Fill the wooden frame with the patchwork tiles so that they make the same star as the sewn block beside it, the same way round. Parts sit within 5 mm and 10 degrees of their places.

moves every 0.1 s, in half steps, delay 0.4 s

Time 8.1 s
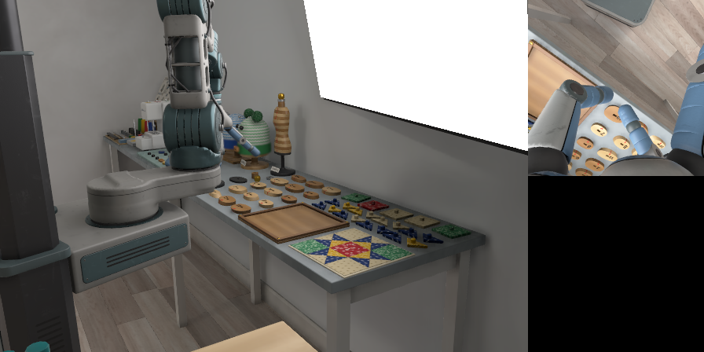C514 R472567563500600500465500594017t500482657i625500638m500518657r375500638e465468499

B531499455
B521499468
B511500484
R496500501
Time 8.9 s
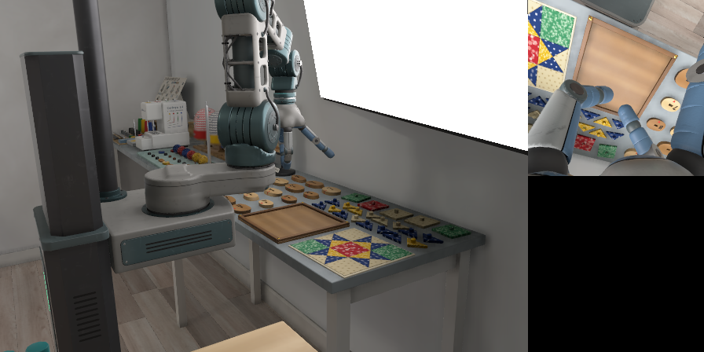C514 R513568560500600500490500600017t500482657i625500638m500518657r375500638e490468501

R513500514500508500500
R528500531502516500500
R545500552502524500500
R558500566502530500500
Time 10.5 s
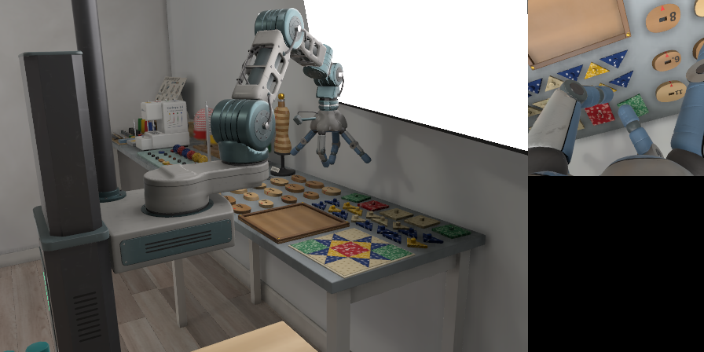C514 R552582604502600503562496579017t500482657i625500638m500518657r375500638e513486549

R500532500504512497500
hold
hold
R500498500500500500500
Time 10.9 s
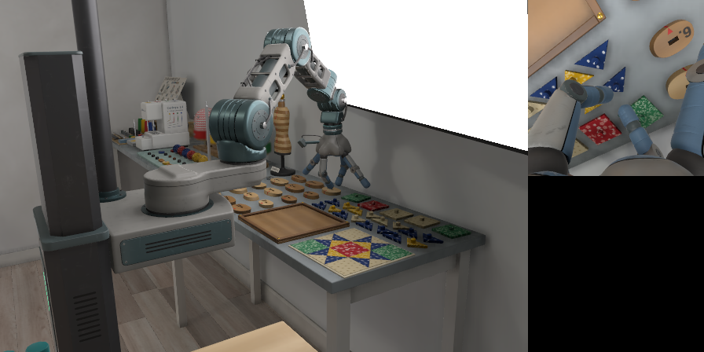C514 R555599607505600504578494562017t500482657i625500638m500518657r375500638e516494556

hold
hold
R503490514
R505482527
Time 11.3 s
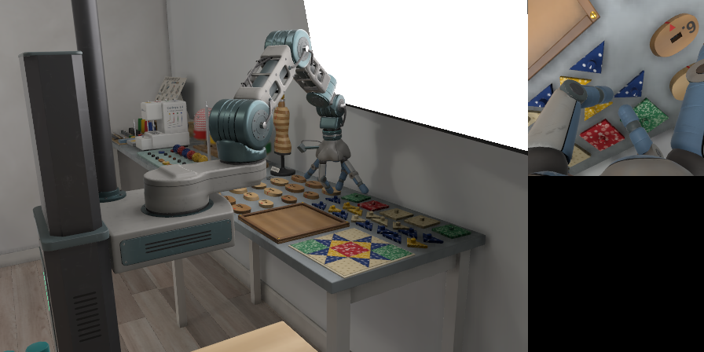C514 R555600607505600504579493561017t500482657i625500638m500518657r375500638e516494556

R507496535
R509514533
R504516522
hold
hold
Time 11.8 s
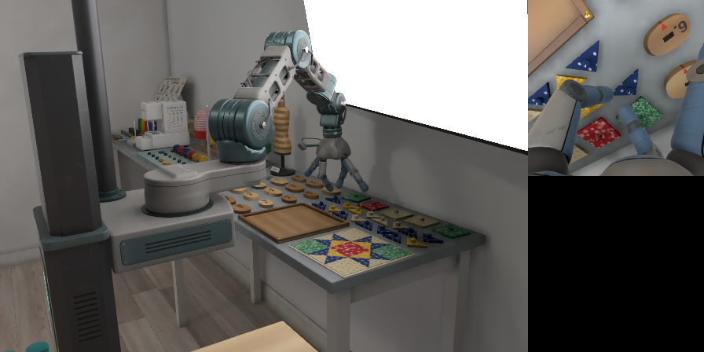C514 R555598611505600504579493561017t500482657i625500638m500518657r375500638e516496559

R502498500500498500500
R500500500
hold
R500502500
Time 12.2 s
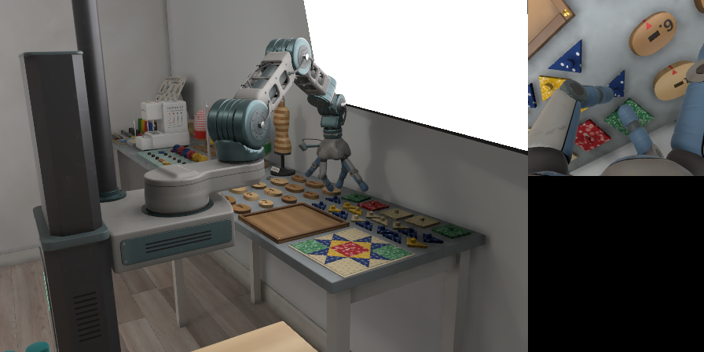C514 R556600615505600504579493561017t500482657i625500638m500518657r375500638e517498561

R502516500
R500532500
R500536500
R500530500
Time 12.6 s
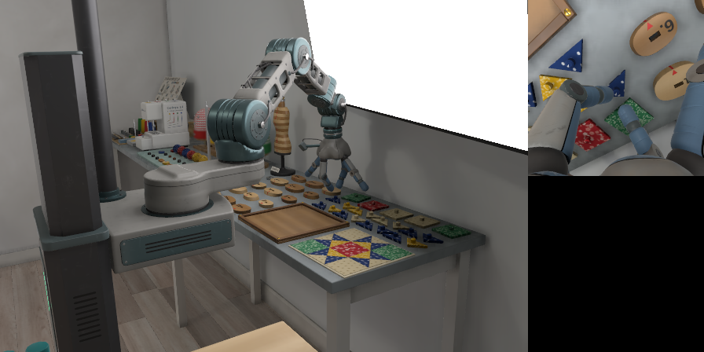C514 R556600615505600504578493562017t500482657i625500638m500518657r375500638e517499561

R500520500
R500512500
hold
hold
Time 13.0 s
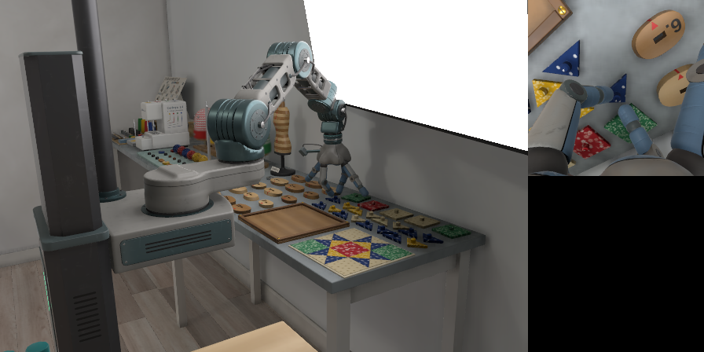C514 R556606615505600504579493562017t500482657i625500638m500518657r375500638e518502563

Rt500505500m500495500
hold
Rt500505500
Rt500503500m500501500
Rt500501499i499500501m500499499r501500501
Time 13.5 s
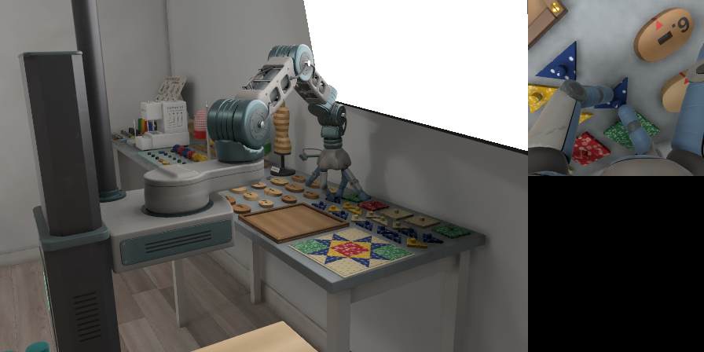C514 R556608615505600504579493562016t500482657i625500638m500517657r375500638e518503563

R500500500i498500502m500498499r502500502
R500498500
R500488500
R500478498i499500501r501500501
R497468494
R493460487500496500500
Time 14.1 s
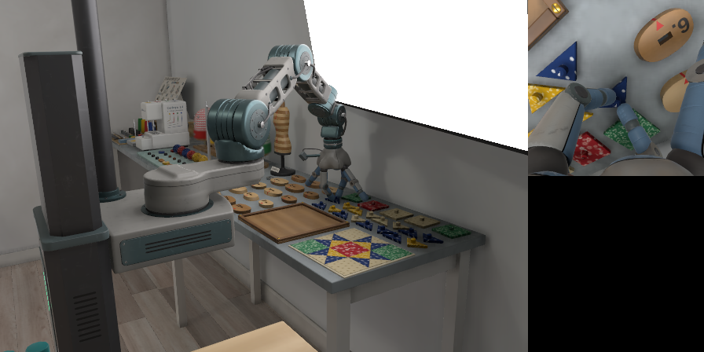C514 R556608615505600504579493562010t500486657i623500639m500515658r377500639e518503563

R485462464500476500500
R474470438500452500500
R463482414500428500500
R454492399500414500500
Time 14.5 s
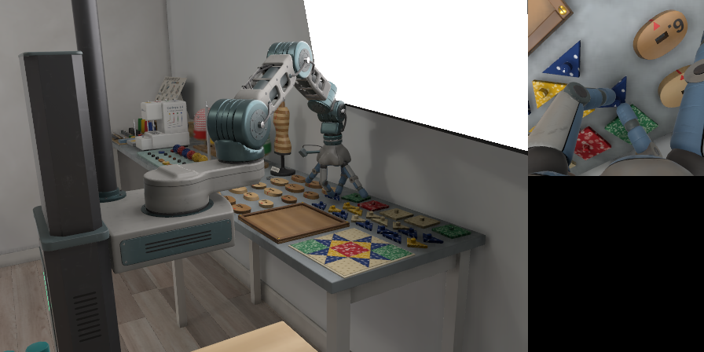C514 R555602613505600504578493562010t500486657i622500640m500515658r378500640e517498561

R452498391498408502500
R453500393498406502500
R456502401498408500500e493472422
R458506410498414500500
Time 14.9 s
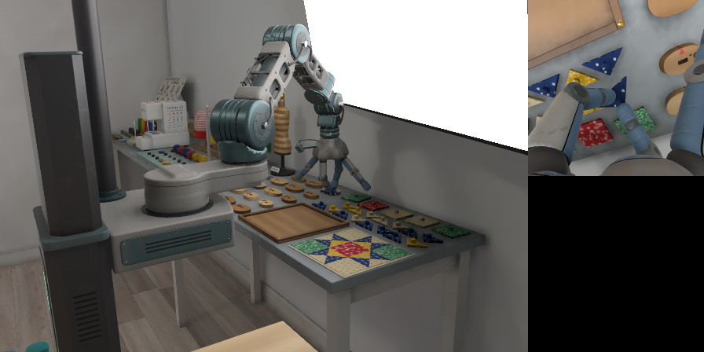C514 R549598600504600507548492587010t500486657i622500640m500515658r378500640e514486547

R468512431498428502500
R479518457498446502500
R492514481498472500500
R496506493
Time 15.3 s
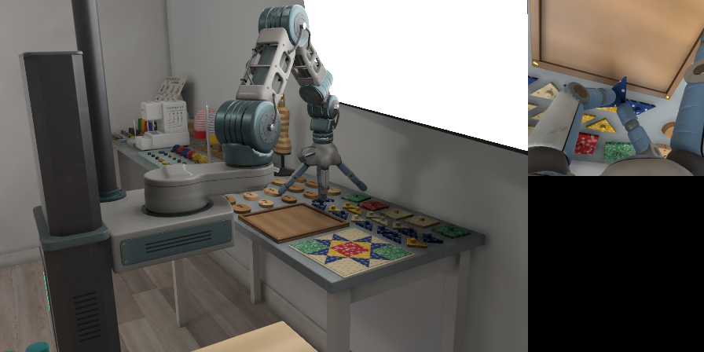C514 R539598576499600507475493597010t500486657i622500640m500515658r378500640e512480531

hold
R500500500500500502500
hold
R502500500500500500500
